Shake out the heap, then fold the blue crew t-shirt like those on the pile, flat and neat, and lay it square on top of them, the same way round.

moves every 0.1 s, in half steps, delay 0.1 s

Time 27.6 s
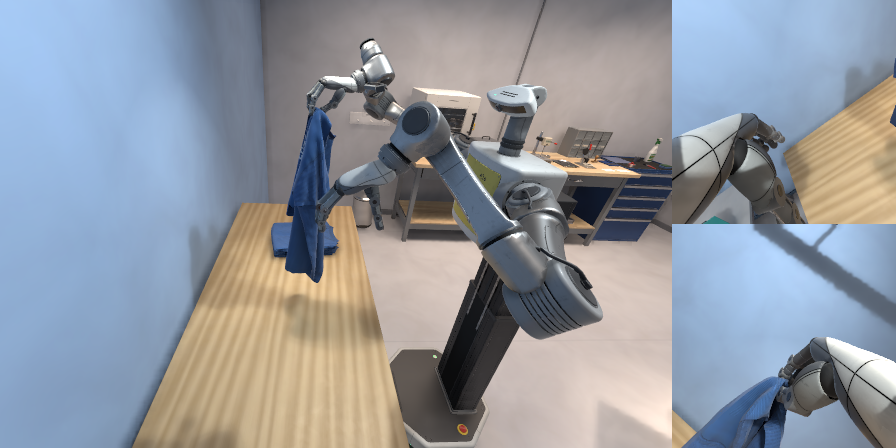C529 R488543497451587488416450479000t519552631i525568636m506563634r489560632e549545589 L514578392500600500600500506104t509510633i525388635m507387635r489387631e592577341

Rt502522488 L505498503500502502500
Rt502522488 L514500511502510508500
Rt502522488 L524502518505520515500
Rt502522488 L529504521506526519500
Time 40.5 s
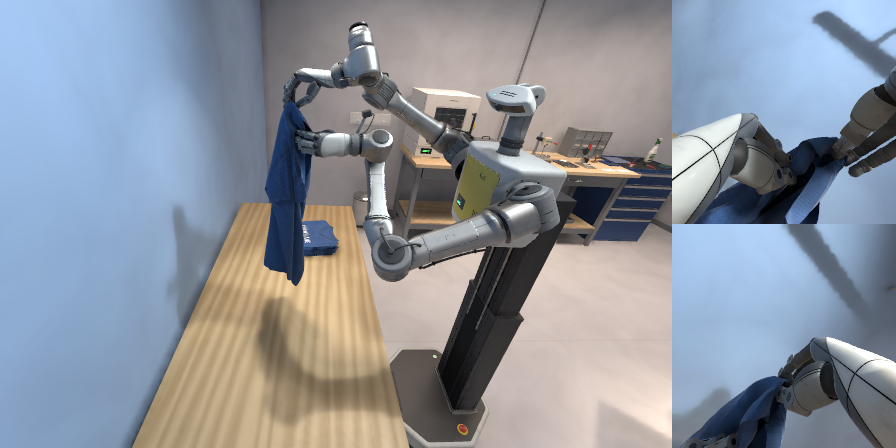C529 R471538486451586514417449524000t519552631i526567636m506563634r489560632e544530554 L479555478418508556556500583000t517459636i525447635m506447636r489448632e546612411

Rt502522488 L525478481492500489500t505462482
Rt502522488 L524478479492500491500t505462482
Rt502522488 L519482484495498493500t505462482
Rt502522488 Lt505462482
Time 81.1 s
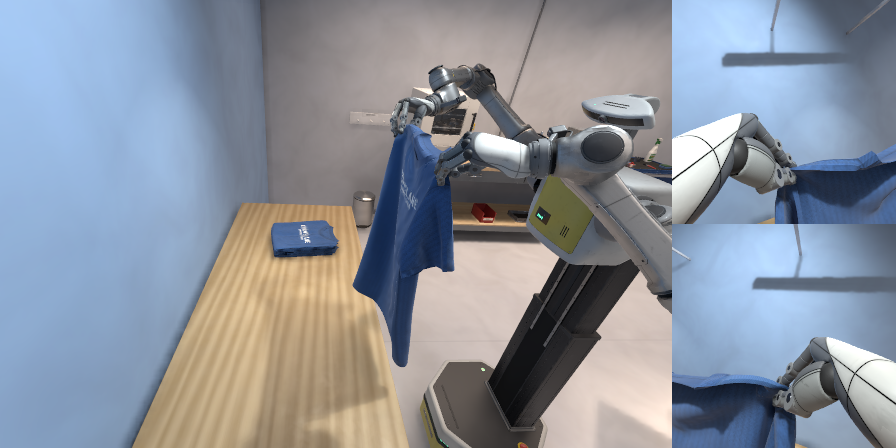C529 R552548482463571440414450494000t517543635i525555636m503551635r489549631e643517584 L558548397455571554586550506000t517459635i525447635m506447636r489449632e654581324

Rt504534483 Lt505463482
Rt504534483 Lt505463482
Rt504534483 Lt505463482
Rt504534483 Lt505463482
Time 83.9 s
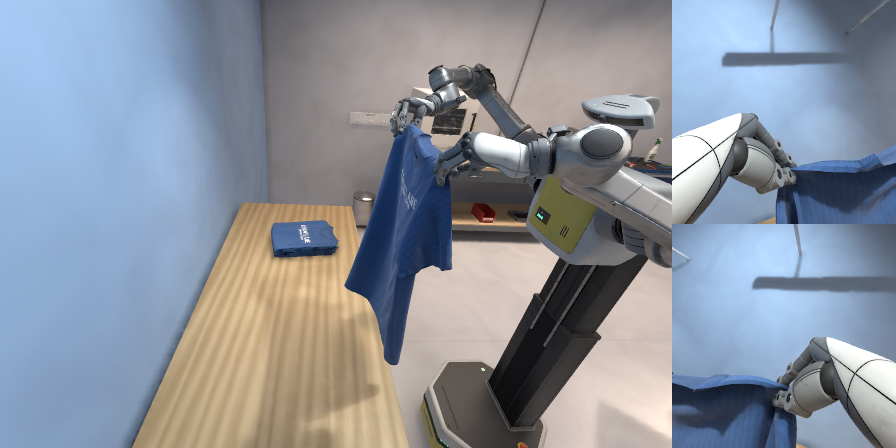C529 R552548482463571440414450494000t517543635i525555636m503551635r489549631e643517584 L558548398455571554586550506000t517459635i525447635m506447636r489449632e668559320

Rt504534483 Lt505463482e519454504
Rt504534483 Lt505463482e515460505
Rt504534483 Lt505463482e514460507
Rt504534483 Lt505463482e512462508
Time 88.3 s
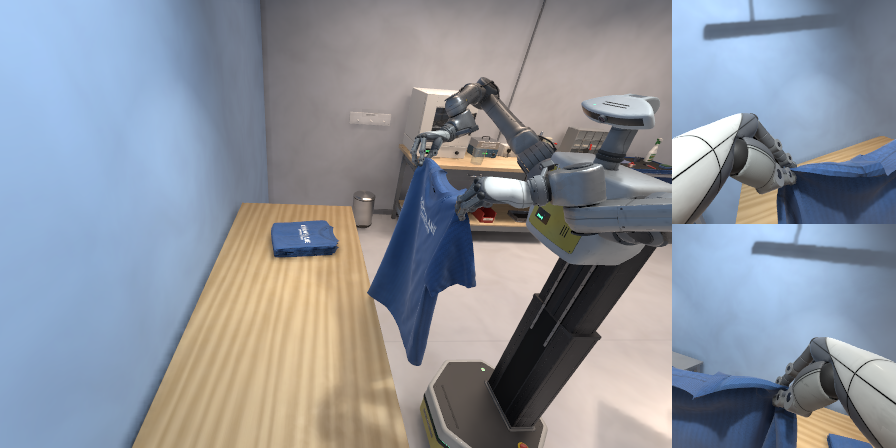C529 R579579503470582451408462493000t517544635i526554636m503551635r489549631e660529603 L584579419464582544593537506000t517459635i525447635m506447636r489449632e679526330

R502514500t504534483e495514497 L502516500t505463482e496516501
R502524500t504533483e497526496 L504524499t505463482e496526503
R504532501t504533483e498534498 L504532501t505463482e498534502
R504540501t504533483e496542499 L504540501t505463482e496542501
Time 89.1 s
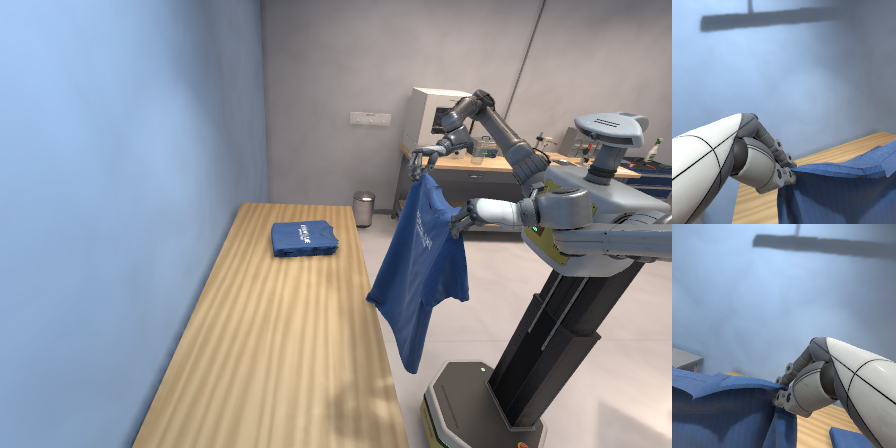C529 R578593503470582451408462493000t517544635i526554636m503551635r489549631e660541603 L584593419464582544593537506000t517459635i525447635m506447636r489449632e678539330

R504538501t504534483e498542498 L504538499t505463482e498540500
R504540501t504534483e496542499 L504540499t505463482e496540501
R504540501t504534483e495540497 L504538501t505463482e496540503
R502538500t504534483e495540497 L502536502t505463482e498540502
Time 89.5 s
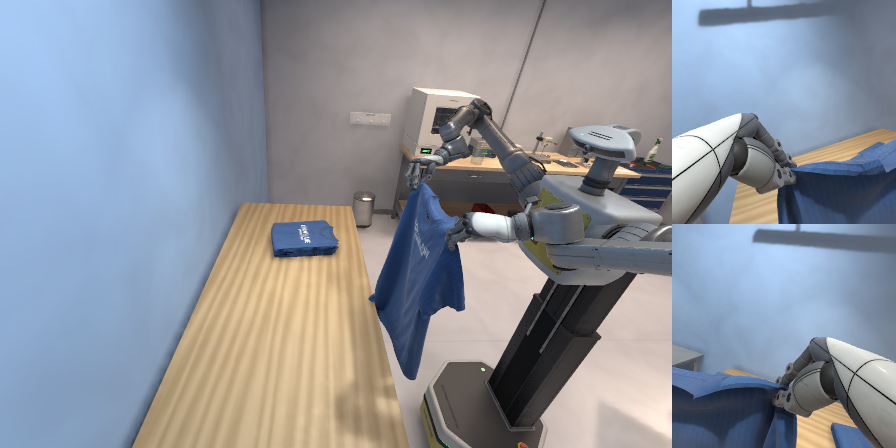C529 R579603504470582451408462493000t517544635i526554636m503551635r489549631e660552603 L584603419464582544593537506000t517459635i525447635m506447636r489449632e678550330

R502540500t504534483e495542497 L502540500t505463482e498542502
R504542499t504534483e495544497 L502544500t505463482e496544501
R504542499t504534483e496544499 L504542499t505463482e496544501
R504538501t504534483e496542499 L504538499t505463482e498540502
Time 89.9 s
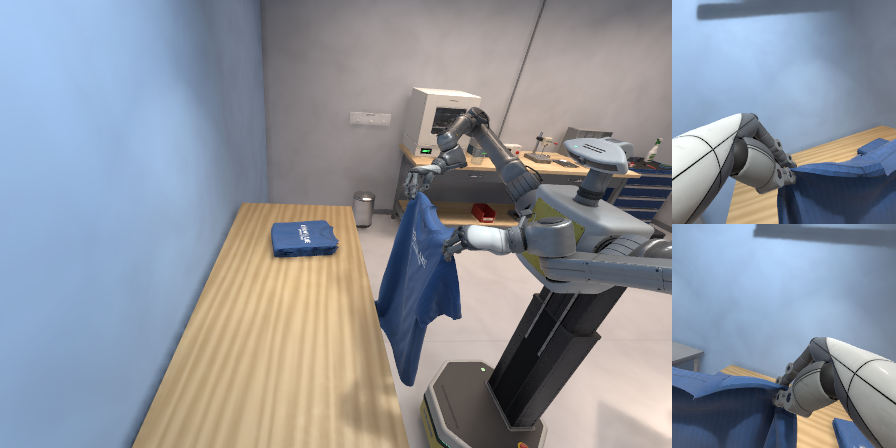C529 R579612503470582451408462493000t517544635i526554636m503551635r489549631e659561603 L584612419464582544593537506000t517459635i525447635m506447636r489449632e678559330

R502538502t504534483e498540498 L504536499t505463482e498538502
R504542501t504534483e495540497 L502540502t505463482e496542503
R502540500t504534483e495542497 L502540502t505463482e496542503
R502540500t504534483e495544497 L502542500t505463482e496544501
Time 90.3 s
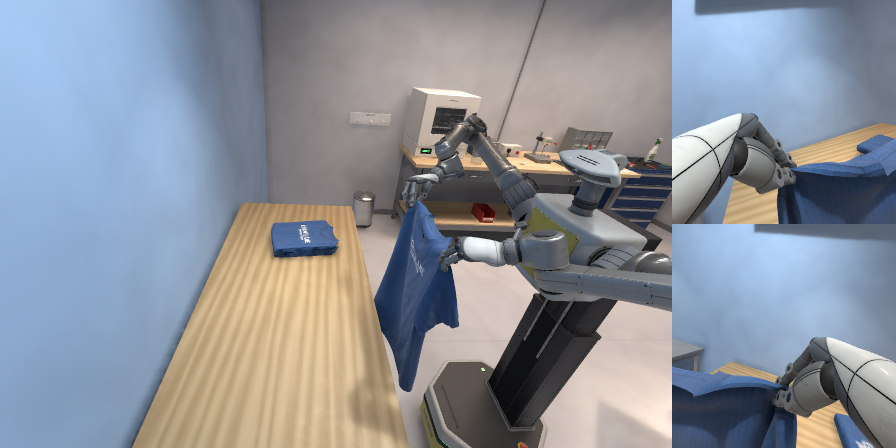C529 R579621503470582451408462493000t517544635i526554636m503551635r489549631e660570603 L584621420464582544593537506000t517459635i525447635m506447636r489449632e678568330

R502542500t504534483e496542499 L504542499t505463483e496544501
R504540501t504534483e498540498 L504540499t505463482e498540500
R504538501t504534483e498540498 L504538499t505463482e498538502
R504538499t504534483e496540499 L502538500t505463482e496540503
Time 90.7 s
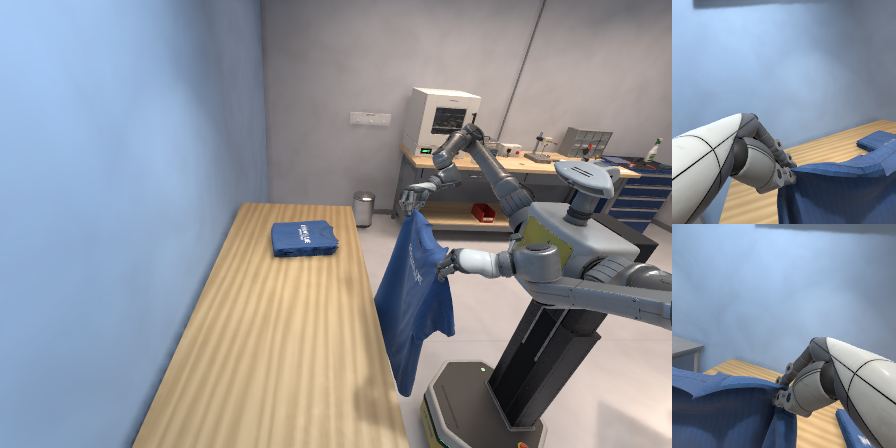C529 R579630503470582451408462493000t517544635i526554636m503551635r489549631e660578603 L584630419464582545593537506000t517459635i525447635m506447636r489449632e678577330

R502538500t504534483e495540497 L502538502t505463482e496540503
R502540500t504534483e495542497 L502540500t505463482e496542503
R502540502t504534483e498542498 L504540499t505463482e498542500
R502538502t504534483e498540498 L504538499t505463482e498540500
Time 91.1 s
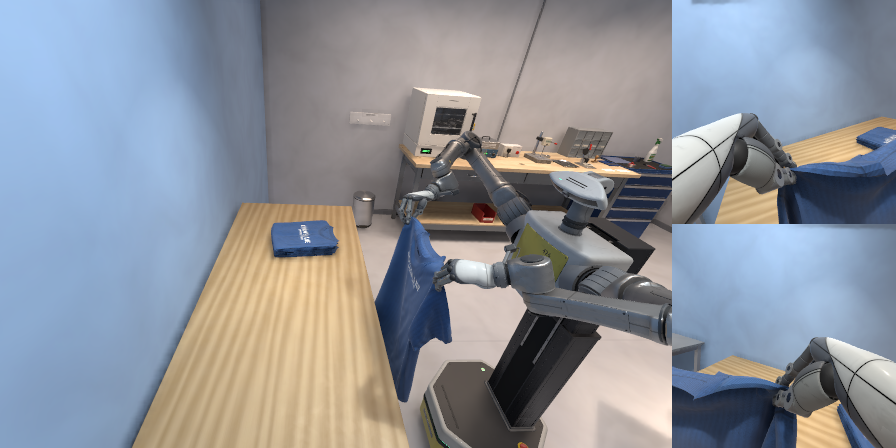C529 R579638503470582451408462493000t517544635i526554636m503551635r489549631e660587603 L584638419464582544593537506000t517459635i525447635m506447636r489449632e678585330

R504538499t504534483e496540499 L504538501t505463482e496540503
R504538499t504534483e495540497 L502538500t505463482e496540503
R502532500t504534483e500540498 L502534500t505463482e500538502
R502524502t504534483e502536498 L502524500t505463482e503532504
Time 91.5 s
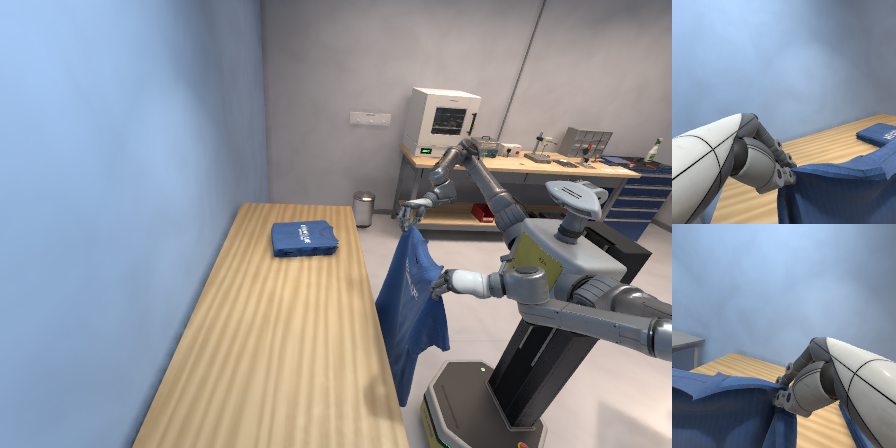C529 R579646503470582451408462493000t517544635i526554636m503551635r489549631e660593603 L584646419464582544593537506000t517459635i525447635m506447636r489449632e678592330

R502514502t504534483e500524498 L502514500t505463482e501520504
Rt504534483 Lt505463482
R504500499500500500500t504534483 Lt505463482
Rt504534483 Lt505463482
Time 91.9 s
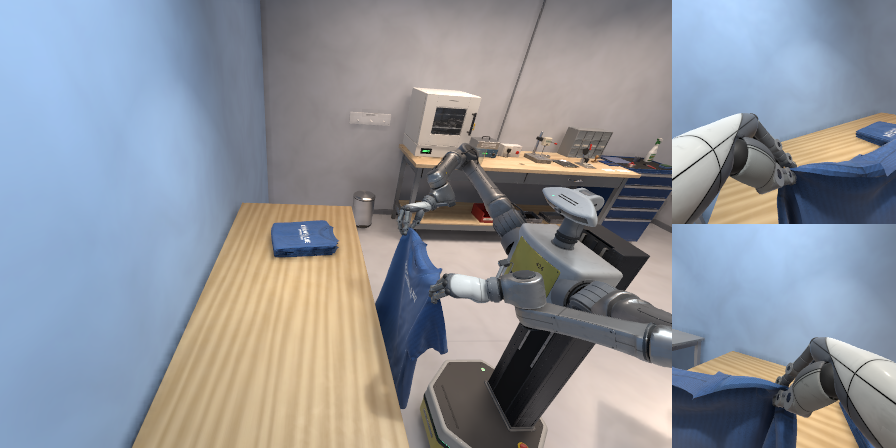C529 R579648503470582451408462494000t517544635i526554636m503551635r489549631e660599603 L584648419464582545593537506000t517459635i525447635m506447636r489449632e679596330

Rt504534483 Lt505463482
Rt504534483 Lt505463482
Rt504534483 Lt505463482
Rt504534483 L504498501t505463482
Rt504534483 Lt505463482
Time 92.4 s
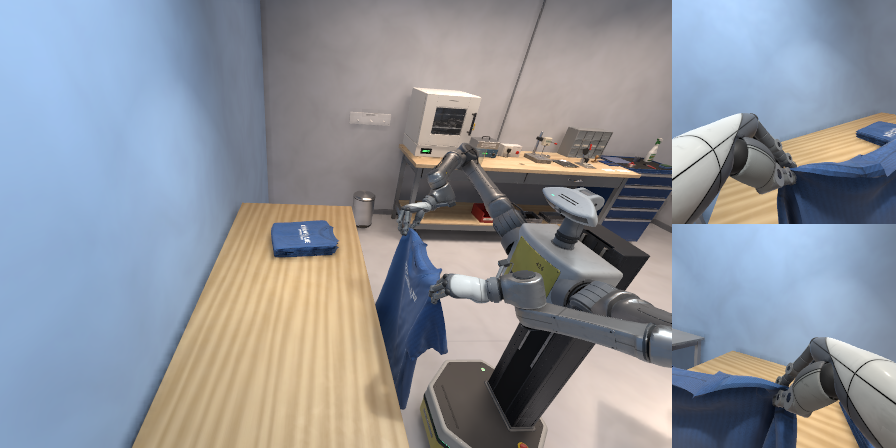C529 R579648503470582451408462493000t517544635i526554636m503551635r489549631e660598603 L584648419464582544593537506000t517459635i525447635m506447636r489449632e679596330

Rt504534483 Lt505463482
Rt504534483 Lt505463482
Rt504534483 Lt505463482
Rt504534483 Lt505463482
Rt504534483 Lt505463482
Rt504534483 Lt505463482
R500506500502504498500t504534483 L500506500500498498500t505463482
R489528498504512489500t504534483 L490530500498490490500t505463483
R481550496506518480500t504534483 L481550498496482480500t505463483e450486524
R475562497508520478500t504534483 L475560499493478477500t505463482e436494527
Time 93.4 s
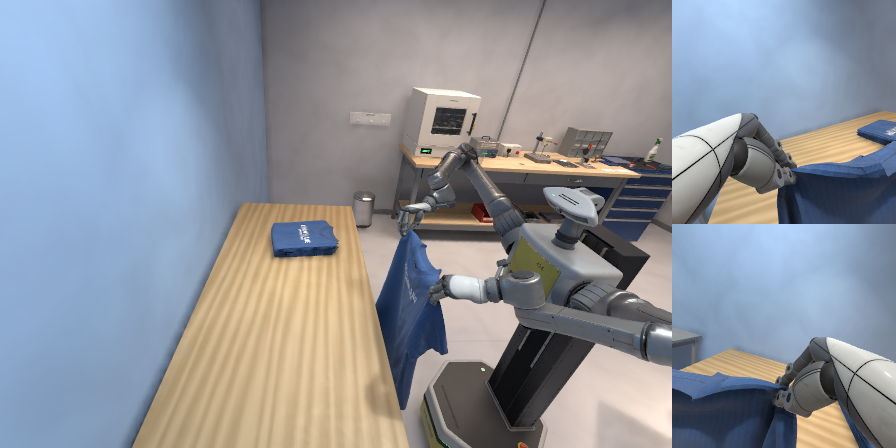C529 R577652503472584454406467498000t517544635i526554636m503551635r489549631e655597600 L583652419466584542594533510000t517459635i525447635m506447636r489449632e673594333

R477562496510522478500t504534483 L475562499493478477500t505463482e432500528
R479560496510524478500t504534483 L478560500493478477500t505463482e430504528
R477558496508520478500t504533483 L477556498494480479500t505463482e432508528
R467550496505512485500t504533483 L467550498497488484500t505463483e440510526
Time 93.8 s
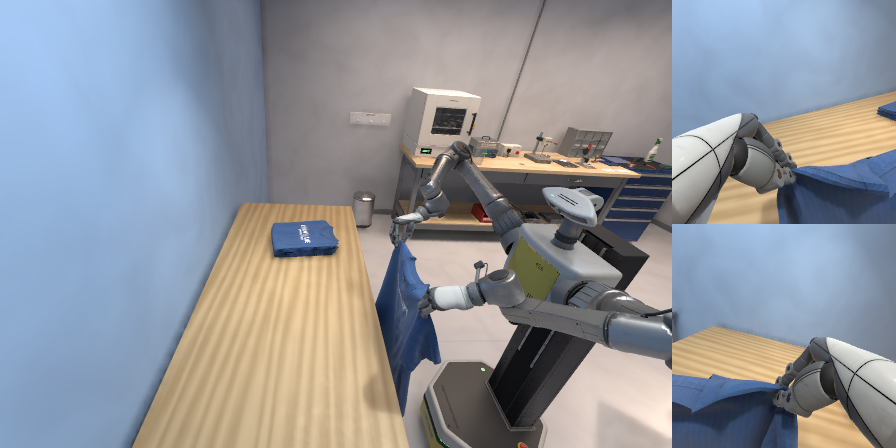C529 R573665503479590462402481510000t517544635i526555636m503551635r489549631e646594593 L578664419474590535596519523000t517459635i525447635m506448636r489449632e663595337

R456544496504506489500t504533483 L457544498498494490500t505463483e446510525
R451540498503504493500t504534484 L453542497500496492500t505463482e451518520
R451540498501504494500t504534484 L453540497501496494500t505463482e452530514
R453540497499504494500t504534483 L453540497501498494500t505463482e452530516
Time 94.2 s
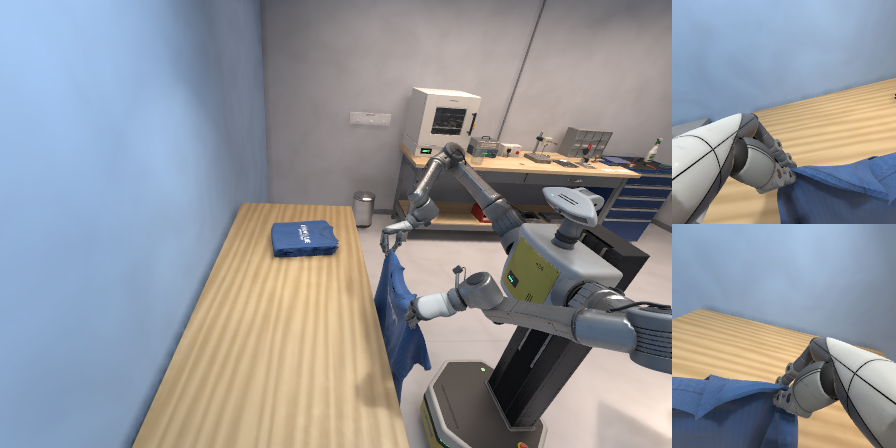C529 R563676502486593466402491516000t517544635i526554636m503551635r489549631e633596584 L569676418482593532595509529000t517459635i525447635m506447636r489449632e650599342

R453538497501504494500t504534483 L452538495501498494500t505463482
R453540499501504494500t504534483 L450540496501496494500t505463482
R453540499500502492500t504534483 L451540498501496494500t505463482
R451540498499502494500t504534483 L451540498501496494500t505463482
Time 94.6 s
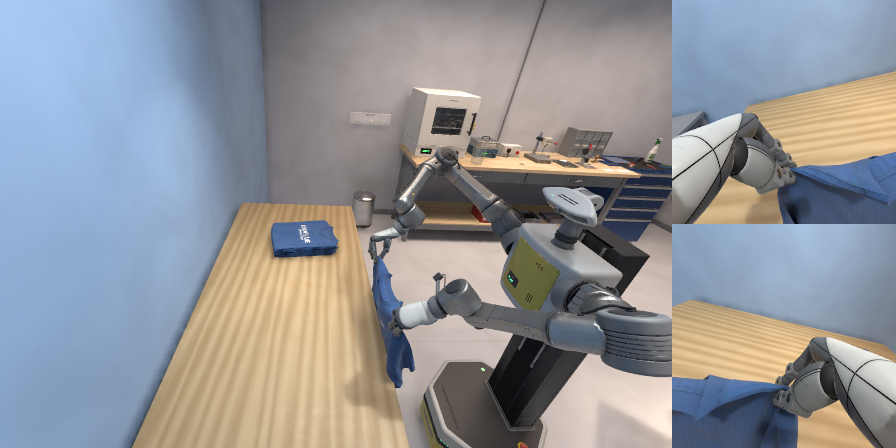C529 R553685502491594467402497518000t517544635i526554636m503551635r489549631e625601578 L558685417486594533595504531000t517459635i525447635m506447636r489449632e641603346

R451538498499504496500t504533483 L453538497499498494500t505463482
R453536497500502498500t504533483 L452534495499498496500t505463482e459518530
R453532497t504533483 L452532495t505463482e463522528
R453532497t504534483e468530470 L453530497t505463482e464528523
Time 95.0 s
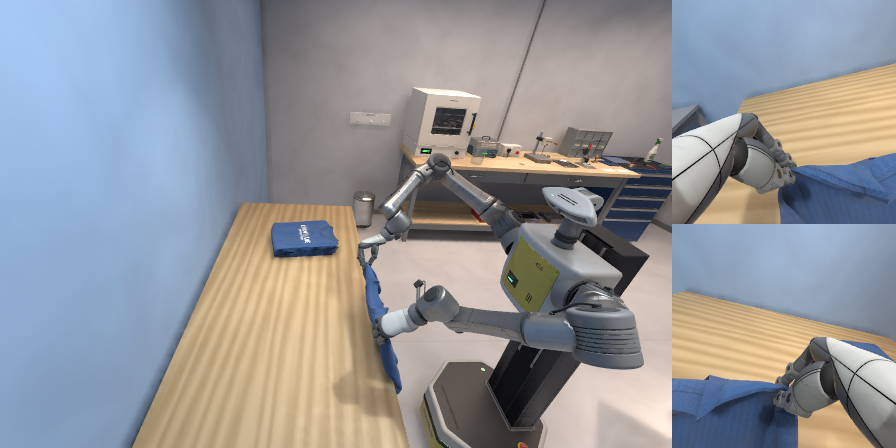C529 R543693501494594466402501520000t517544635i526554636m503550635r489549631e619605574 L549692417490594532595500532000t517459635i525447635m506447636r489449632e635606350

R453532497t504534484 L453532497t505463483e464532523
R451530498t504534484 L450530496t505463483e464532523
R451532498t504534483 L452532495t505463482e464534525
R453532497t504534483 L453530497t505463482e465534527
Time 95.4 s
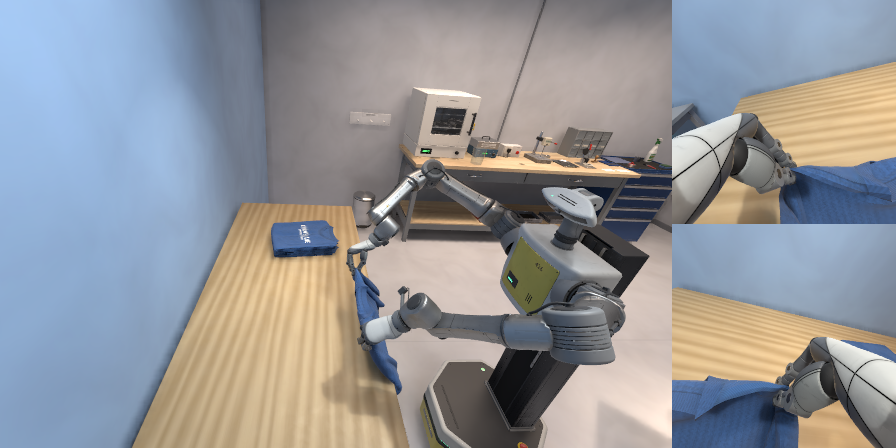C529 R532700500494594467402501519000t517544635i526554636m503550635r489549631e613611569 L538700416490594532595499532000t517459635i525447635m506447636r489449632e628611355

R453532497t504534483 L453530497t505463482e465534529
R453530497t504534483 L453530497t505463482e465536529
R453532497t504534483 L453532497t505463482e465538531
R451532498t504534483 L450532496t505463482e466538535
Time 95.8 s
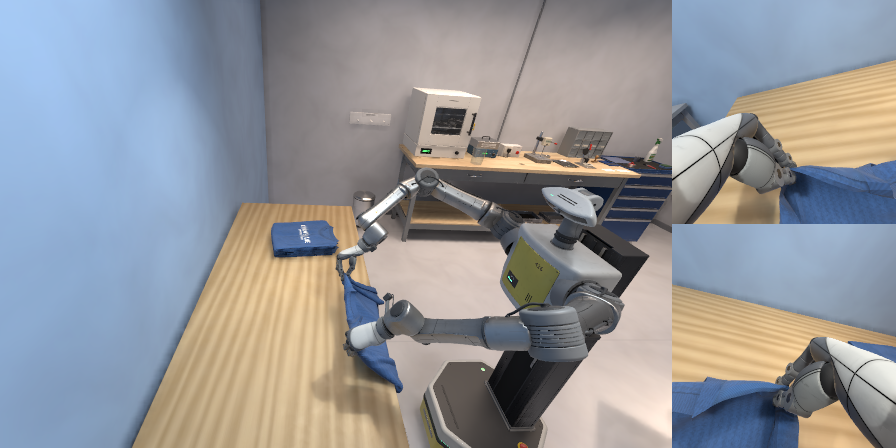C529 R522707499494594466402501519000t517544635i526554636m503550635r489549631e608620564 L528706415490594532595499532000t517459635i525447635m506447636r489449632e622617360

R451532498t504534483 L450532496t505463482e469538537
R453530497t504534483 L452532495t505463482e469542537
R459526498t504534483 L458526496t505463482e472536536
R477514498t504534483 L477514498t505463482e481524526
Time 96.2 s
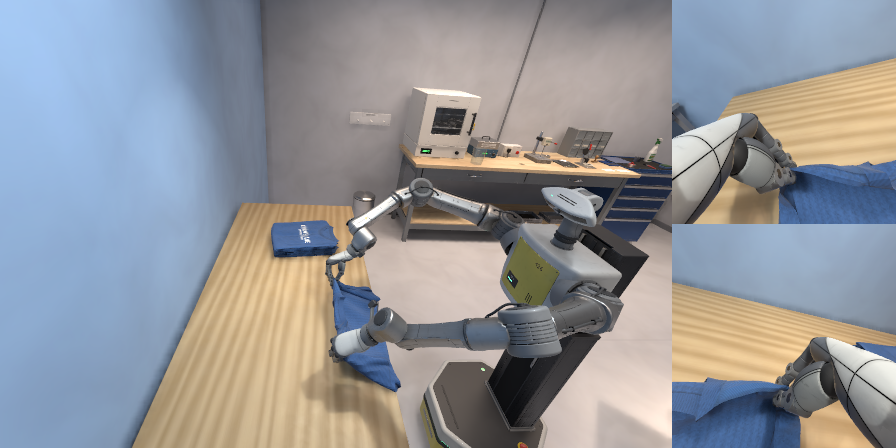C529 R511714499494594467402501519000t517544635i526554636m503550635r489549631e603631559 L517714415490594532595499532000t517459635i525447635m506447636r489449632e616624367

R494504499t504534483 Lt505463482e490514512
Rt504534483 Lt505463482
Rt504534483 Lt505463482
Rt504534483 L502498500t505463482
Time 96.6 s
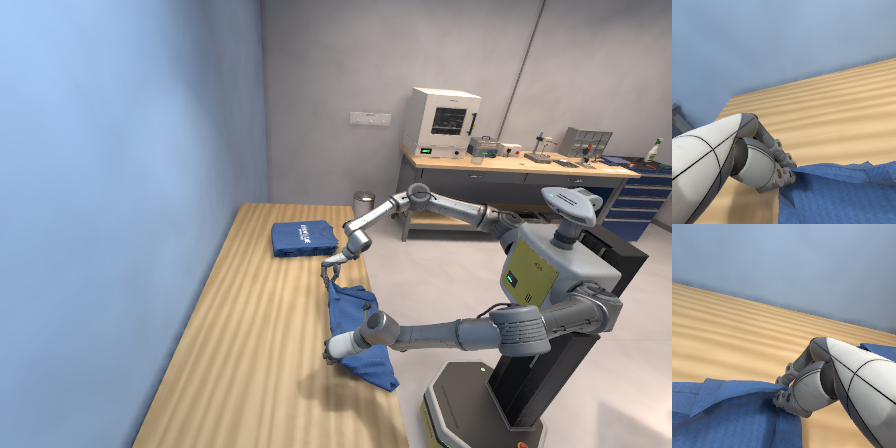C529 R508716499494594466402500519000t517544635i526554636m503550635r489549631e602634557 L514716414489594532595500532000t517459635i525447635m506447636r489449632e614626369

Rt504534483 Lt505463482
Rt504534483 Lt505463482
Rt504534483 Lt505463482
Rt504534483 Lt505463482
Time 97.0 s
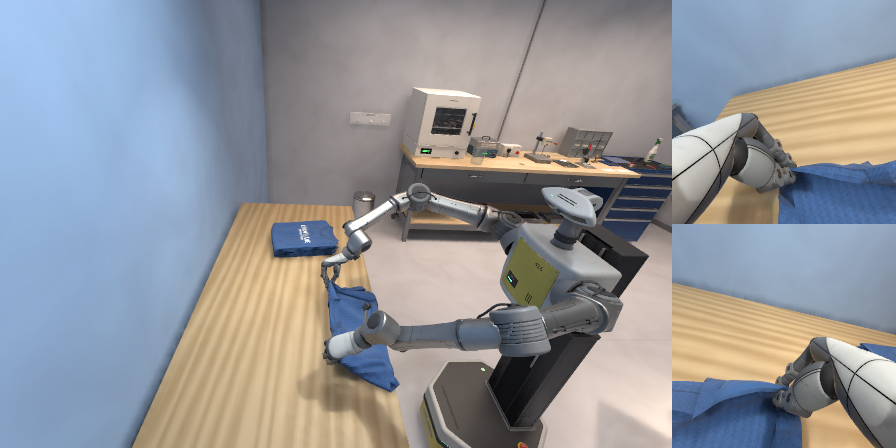C529 R508716499493594466402500519000t517544635i526554636m503550635r489549631e602634557 L513716414489594532595500532000t517459635i525447635m506447636r489449632e614627369

Rt504534483 Lt505463482
R504498501t504534483 Lt505463482
Rt504534483 Lt505463482
Rt504534483 Lt505463482
Rt504534483 Lt505463482
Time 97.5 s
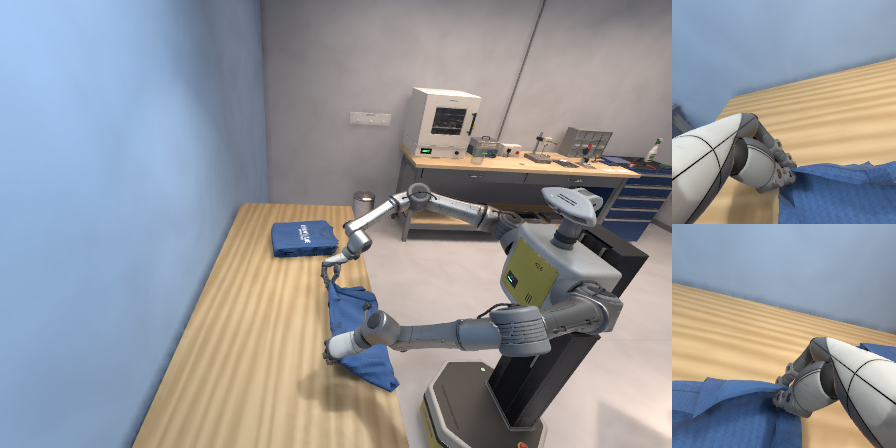C529 R508716499493594466402500519000t517544635i526554636m503550635r489549631e602634558 L513716414489594532595500532000t517459635i525447635m506447636r489449632e614627369

Rt504534483 Lt505463482
Rt504534483 Lt505463482 B503500500
Rt504534483 Lt505463482 B508500500
Rt504534483 Lt505463482 B515500500
Rt504534483 Lt505463482 B521500500
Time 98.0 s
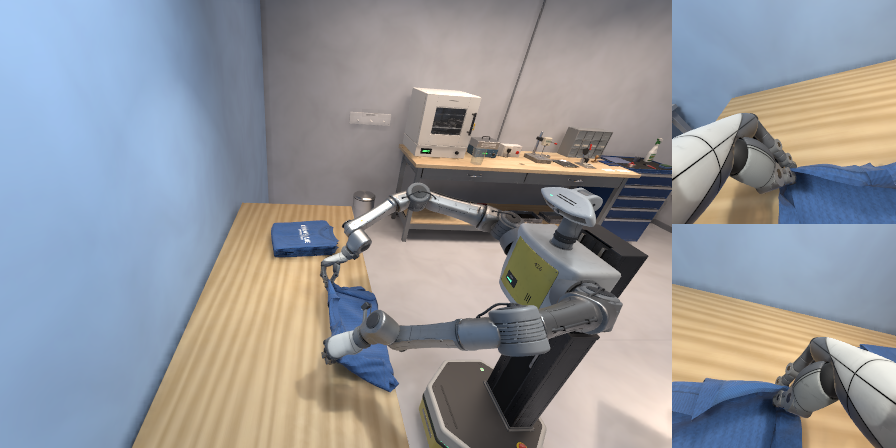C529 R505716499493594466402500519000t517544635i526555636m503550635r489549631e599634557 L511715414489594532595500532000t517459635i525447635m506447636r489449632e611627369

Rt504534483 Lt505463482 B527501500
Rt504534483 Lt505463482 B532501500
Rt504534483 Lt505463482 B538501500
Rt504534483 Lt505463482 B542500500
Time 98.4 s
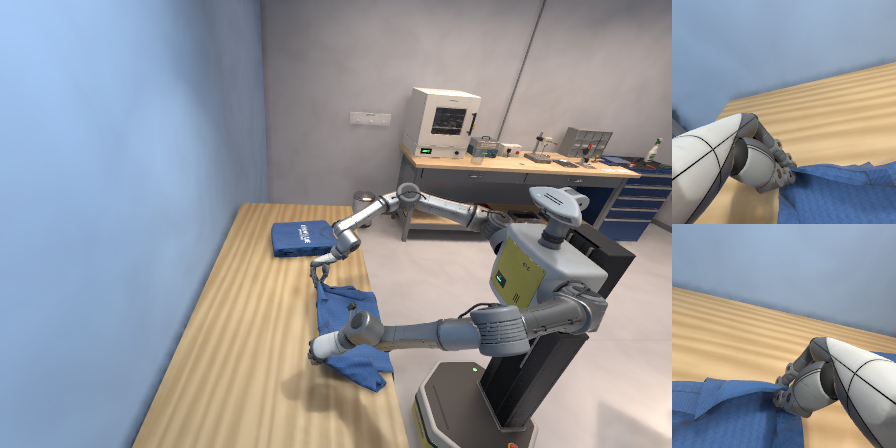C529 R492716497493594466402500519000t517544635i526554636m503550635r489549631e586635556 L498716413489594532595500532000t517459635i525447635m506447636r489449632e598627368

Rt504534483 Lt505463482 B545500500
Rt504534483 Lt505463482 B547500500
Rt504534483 Lt505463482 B549501500
Rt504534483 Lt505463482 B550501501
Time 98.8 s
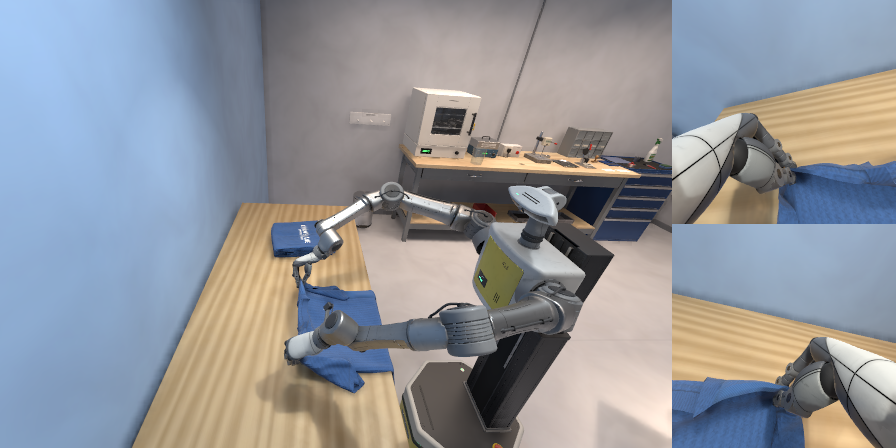C529 R475716497493594466402500519000t517544635i526554636m503550635r489549631e572634555 L481716412489594532595500532000t517459635i525447635m506447636r489449632e584627367

Rt504534483 Lt505463482 B551501501
Rt504534483 Lt505463482 B551501500
Rt504534483 Lt505463482 B549500500
Rt504534483 Lt505463482 B547500500
